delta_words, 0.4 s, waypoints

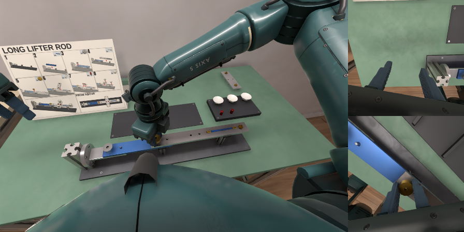R -58 374 220, 0 100 0, 41 0 91, 26. L -429 279 240, 0 100 0, 100 0 -7, 57. Base. Head -10 50. Camera 485, 0 77 64, 100 0 0

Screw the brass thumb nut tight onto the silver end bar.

R right 2 down 1 cw 50 tipright 1 close 26 L up 1 B500500500
